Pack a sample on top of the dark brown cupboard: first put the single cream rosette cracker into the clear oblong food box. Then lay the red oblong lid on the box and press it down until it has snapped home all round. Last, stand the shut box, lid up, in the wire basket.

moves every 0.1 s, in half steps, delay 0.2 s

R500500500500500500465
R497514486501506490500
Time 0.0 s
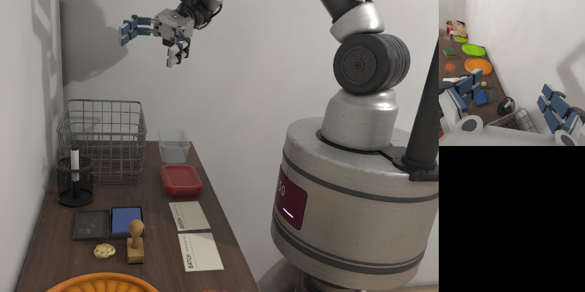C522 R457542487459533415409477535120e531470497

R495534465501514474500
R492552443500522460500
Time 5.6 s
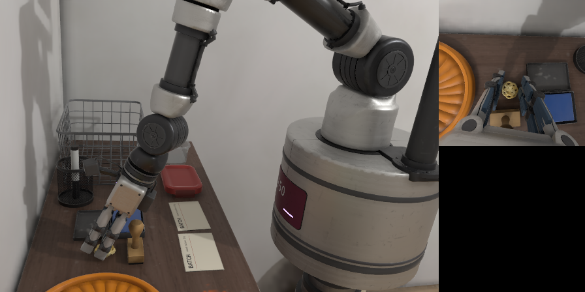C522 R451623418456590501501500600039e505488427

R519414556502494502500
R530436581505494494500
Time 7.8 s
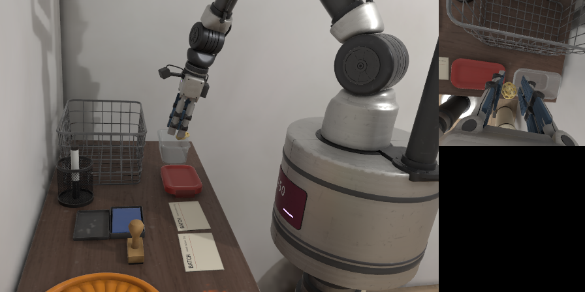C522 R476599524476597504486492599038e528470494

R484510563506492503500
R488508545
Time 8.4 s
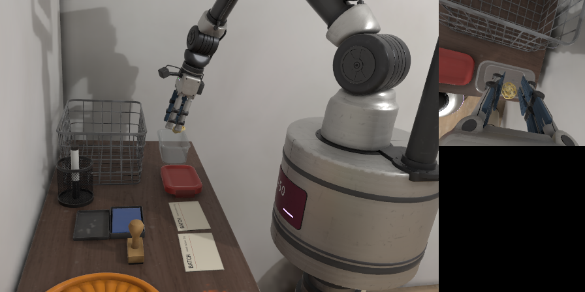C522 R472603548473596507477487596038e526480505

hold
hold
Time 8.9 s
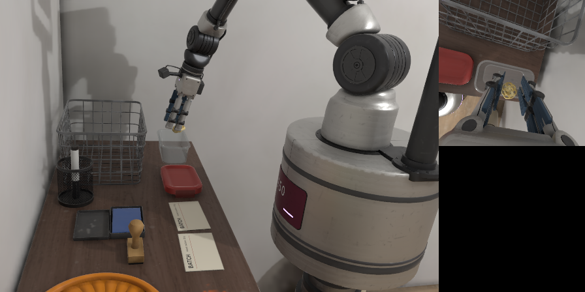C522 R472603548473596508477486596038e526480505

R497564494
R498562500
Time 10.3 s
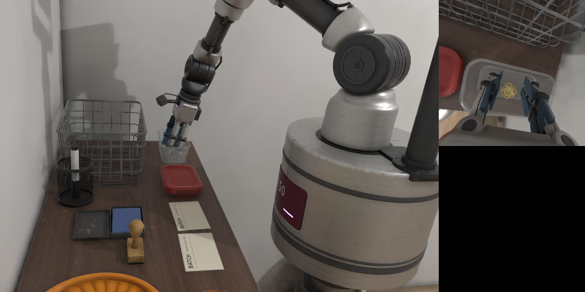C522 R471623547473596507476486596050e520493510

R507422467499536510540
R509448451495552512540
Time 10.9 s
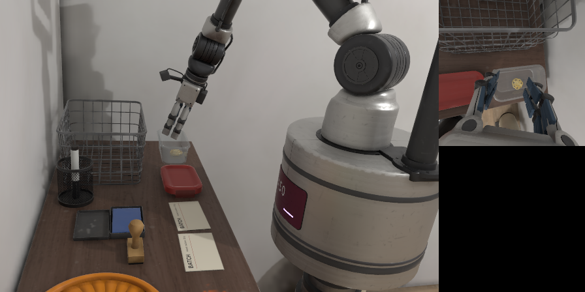C522 R473604537469593518516487598066e526475498

R506506477496526504537
R504506476496526504500
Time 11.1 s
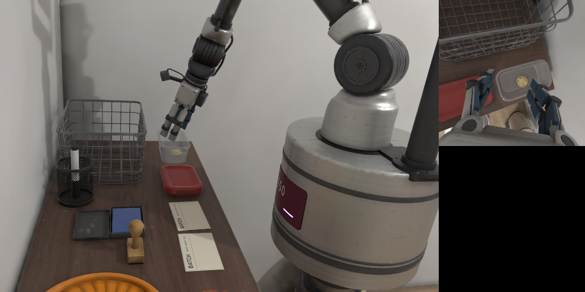C522 R474605534469593520529489595084e525473496

R504504482498520502500
R503502492
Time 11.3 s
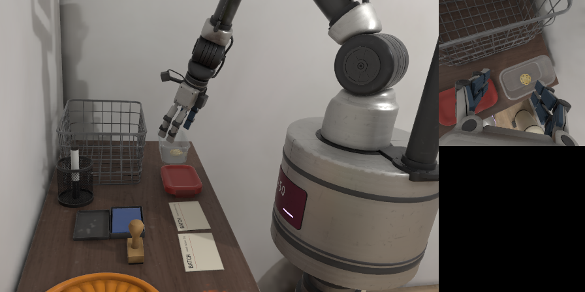C522 R475605531470593521538491592101e525473494

hold
hold
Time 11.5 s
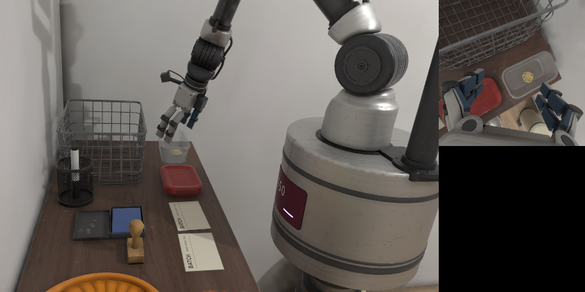C522 R475605530471593522543492590113e524473493

R503504490500508500500
R506508477500518502500
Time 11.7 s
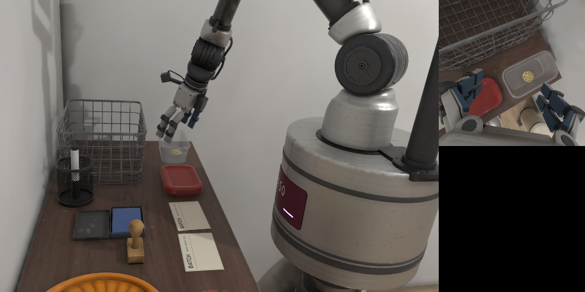C522 R475605530471593522544492590116e524473493

R510514457501536506500
R514520443503552510500
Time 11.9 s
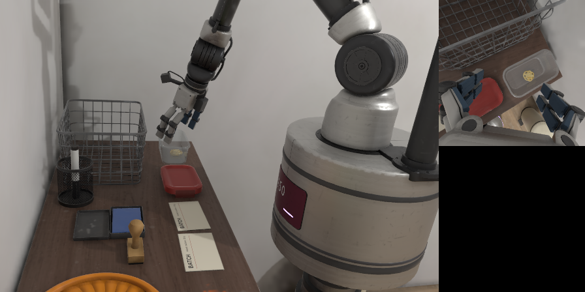C522 R475606529472593523547492588116e524473492

R514522437503562510500
R516524437501566510500
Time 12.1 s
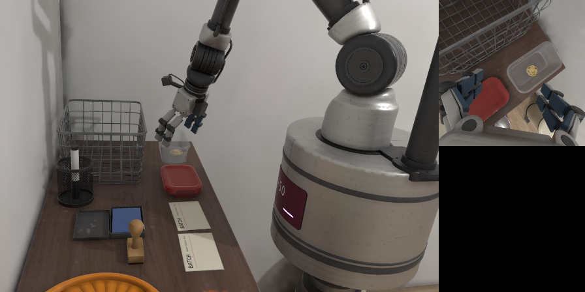C522 R477608524474592528559493580116e522473490

R516526443501562508500
R515530445501558508500
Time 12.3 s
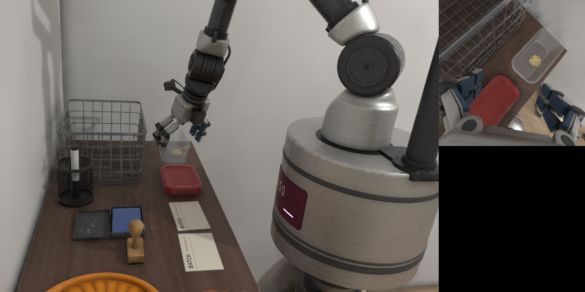C522 R478609519476591533573494568116e518473485

R513534451501548506500
R512538459502538504500
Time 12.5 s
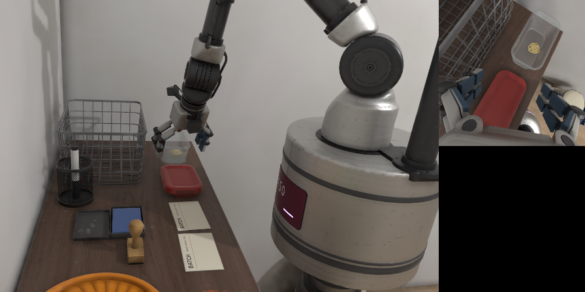C522 R480613511483590539589497545116e514475479

R506538477502520502500
R503534488500506502500
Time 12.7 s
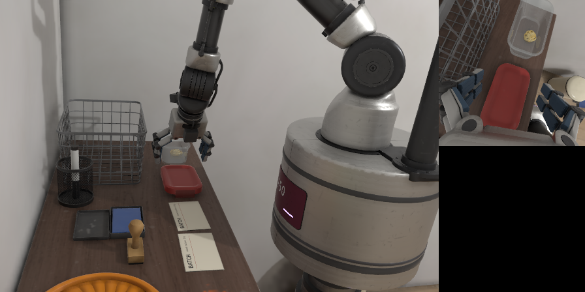C522 R481616506487590543596499529116e509478474

R500520496
hold
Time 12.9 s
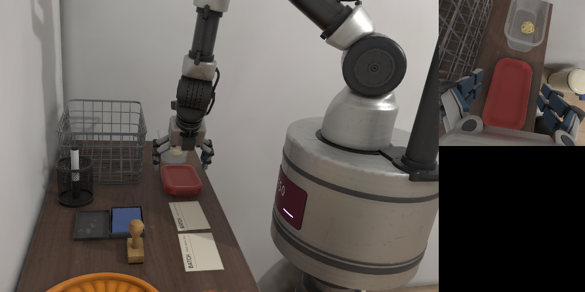C522 R482620504490589544597500523116e506482472

hold
hold
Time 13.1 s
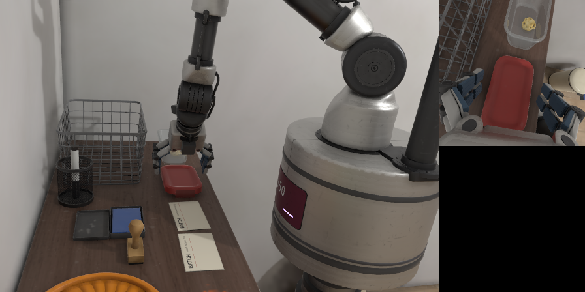C522 R482622504489589544597500524116e504484472

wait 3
R502514500500502500500
R504526498500502498490
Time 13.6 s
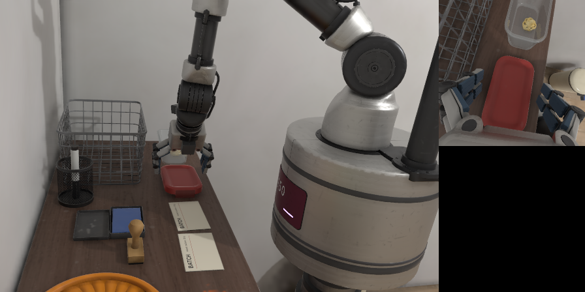C522 R482622504489589543597500524116e504484472

R502528498
R498520500
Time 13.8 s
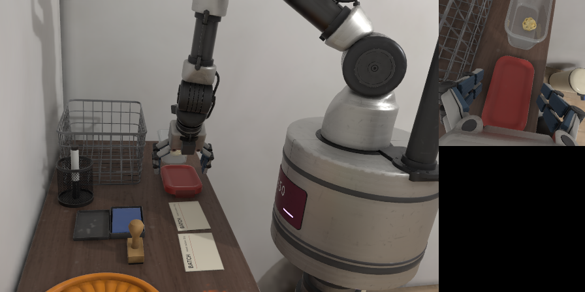C522 R482622504489589543597500524116e504485472

hold
hold
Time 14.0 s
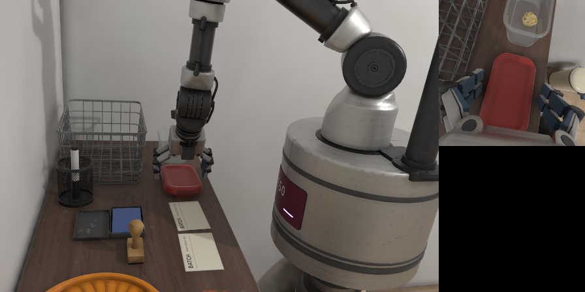C522 R482626504490589544597499523114e502487472

R500500500
R502500500500500500483
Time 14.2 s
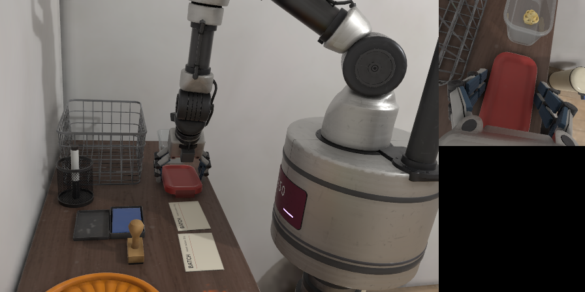C522 R482627504490589544597499523106e501489473

hold
R500500500
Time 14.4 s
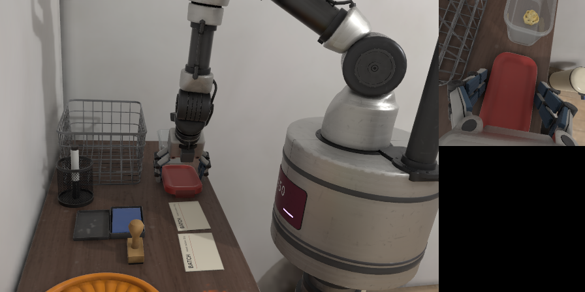C522 R482627504490589544597500523106e501489473

hold
hold
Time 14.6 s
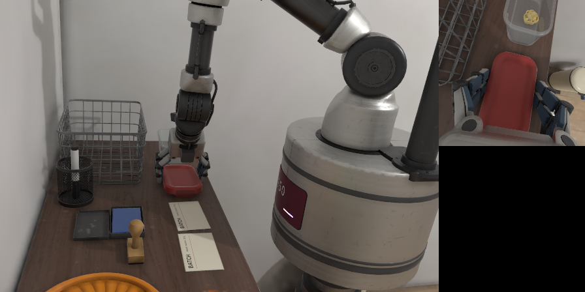C522 R482627504490589544597500523097e501489473

hold
R500500500500500500490
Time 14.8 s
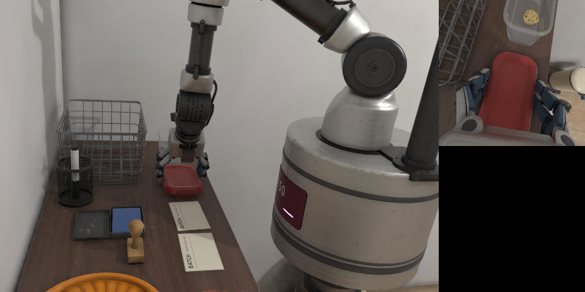C522 R482627504490589544597500523097e501489473

hold
hold
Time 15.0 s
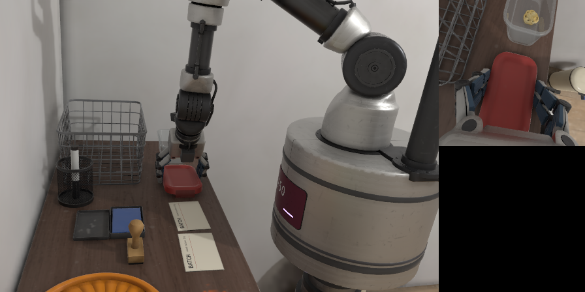C522 R482627504490589544597500523097e501489473

hold
hold
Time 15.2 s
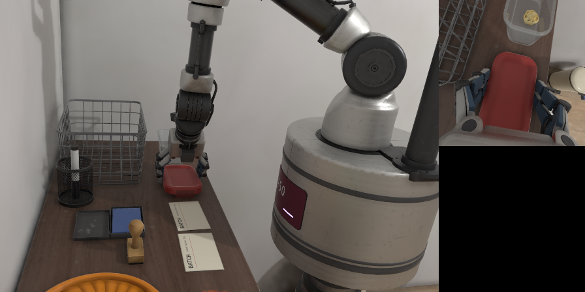C522 R482627504490589544597500523097e501489473

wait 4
R502476498
R502446498
R502418500
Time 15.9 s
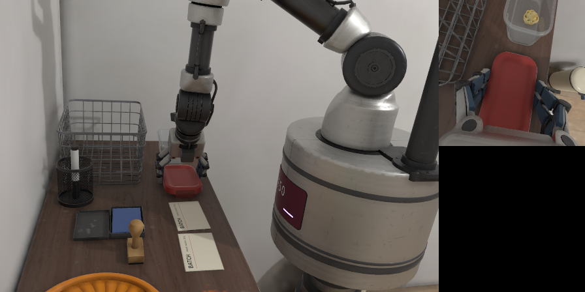C522 R482627504490589544597500523097e501489473

R502406502502500500500
R500398504504500500500
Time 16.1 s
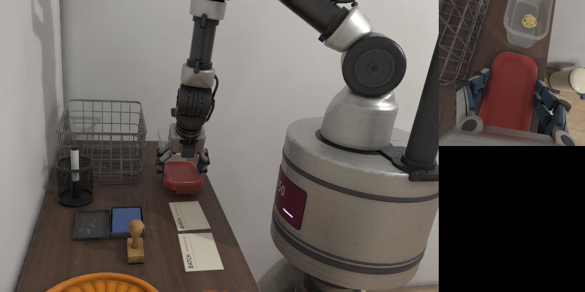C522 R482622504490589544597500523097e504484472

R497398508
R493406527504500500500
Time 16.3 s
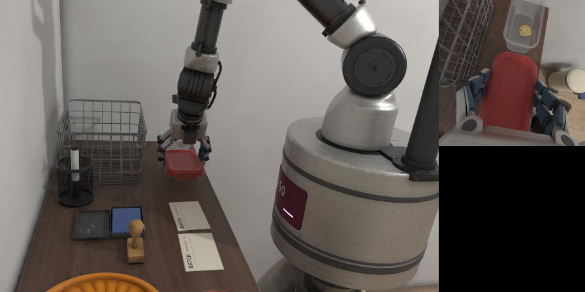C522 R482612504490589544597500523097e510476470

R489420551
R483454575504502500500
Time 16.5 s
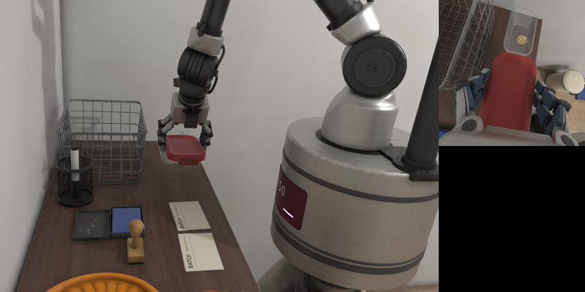C522 R482601504489589545597500523097e518468468

R479490588
R477528586504500500500
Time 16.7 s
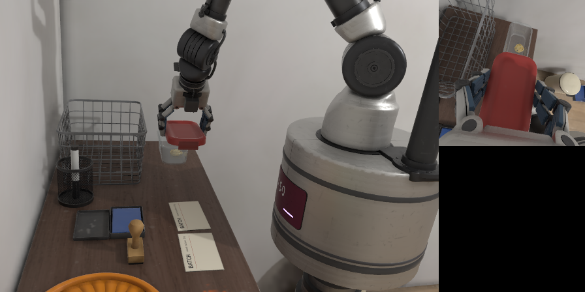C522 R481593509489588546597500523097e524463469

R480550576
R487558555504500502500
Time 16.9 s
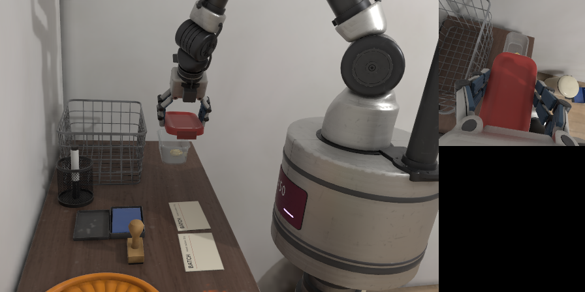C522 R479591518489588547597500523097e524464473

R490556539
R494546523
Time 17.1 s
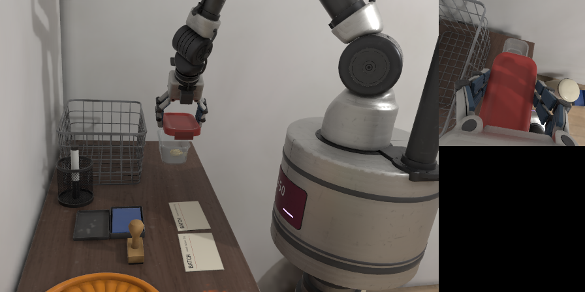C522 R477596526489587547597500523097e521468479

R497534514502498500500
R497518506
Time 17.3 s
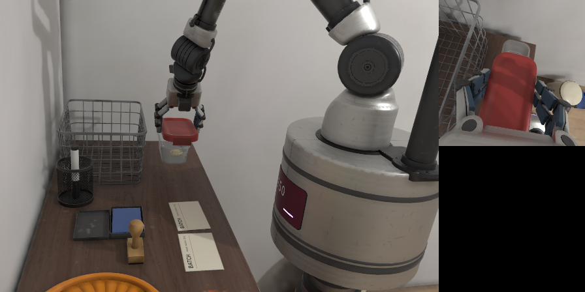C522 R476602531489587548597500523097e517473483

hold
hold
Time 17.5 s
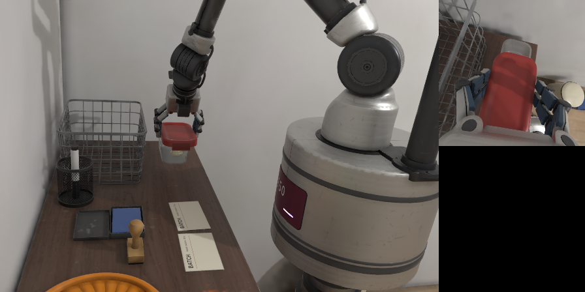C522 R476606532489587549597500523097e515476485

hold
hold
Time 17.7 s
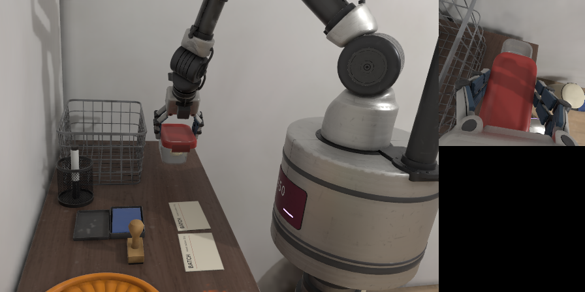C522 R476606533488586549597500523097e515477485

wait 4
R500498500
hold
hold
R498500500
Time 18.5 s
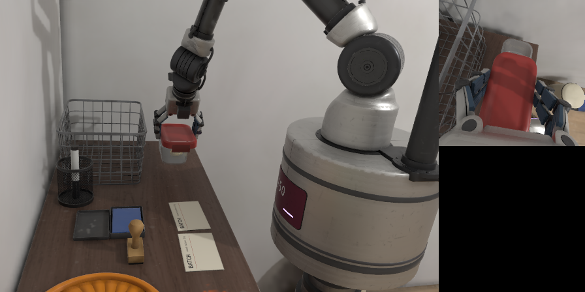C522 R475606533488586549597500523097e515477485

hold
hold
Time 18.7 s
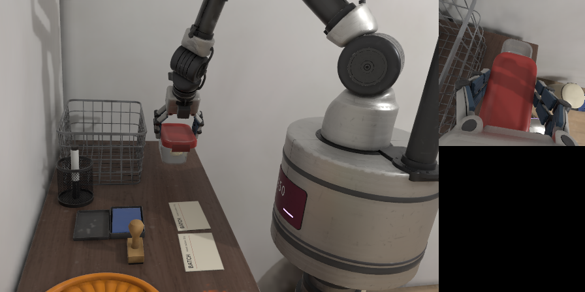C522 R475606533488586549597500523097e515477485

R498498520502500504500
R496496542503500508500
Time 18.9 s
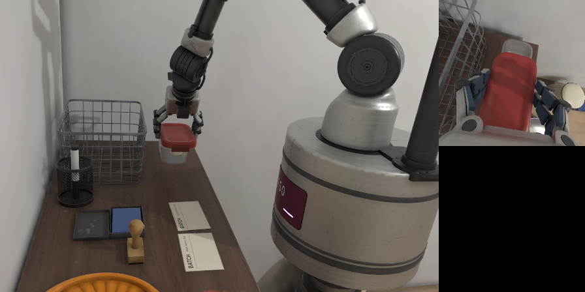C522 R475606533488586549597500523097e515477485

R495494554503500512500
R495494554503500512500
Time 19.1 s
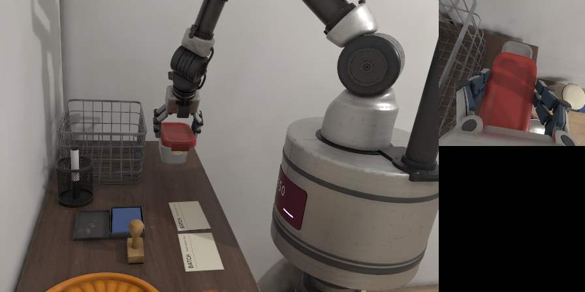C522 R475606535487586550597501523097e515477486

R493494548503500510500
R494498538503500508500
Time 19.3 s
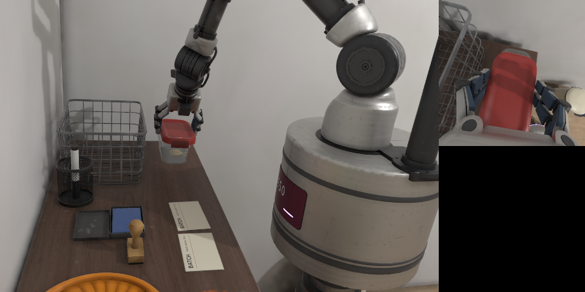C522 R474605541483585550597506523097e516477489

R498506524503500506500
R499514512501500506500
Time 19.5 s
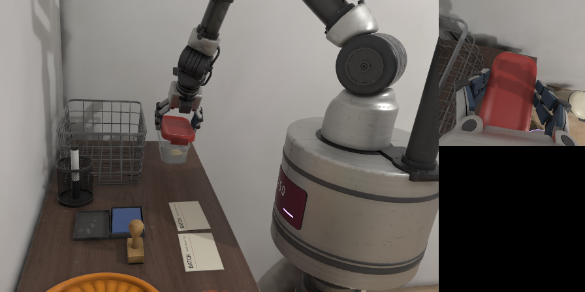C522 R474605546480584551597509524097e518478492

R499520506
R500522504500500502500
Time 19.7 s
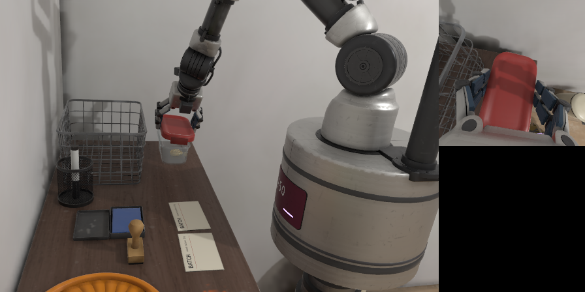C522 R474605547479583552597510524097e518479493

R500522502
R498520502
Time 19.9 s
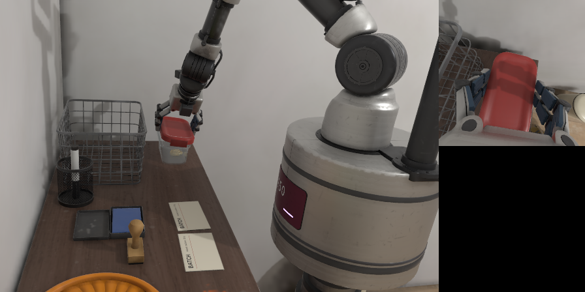C522 R473607548477582552596512524097e517480495

R497512506
R495504508
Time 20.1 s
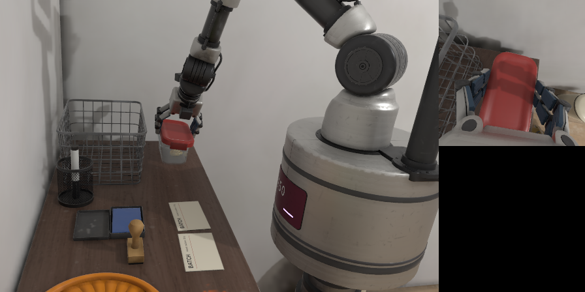C522 R473610548477582552596512524097e516482496

R495500510
R493500507498500500500
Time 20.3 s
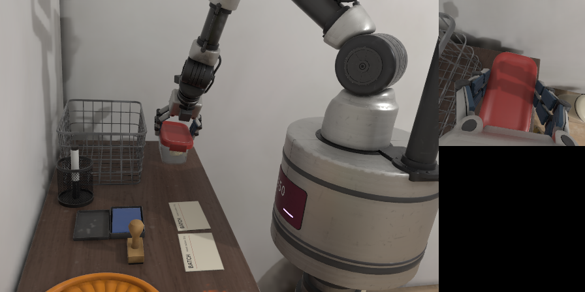C522 R473611549477582552596512524097e516484496

R493504505496500500500
R492504503494500497500
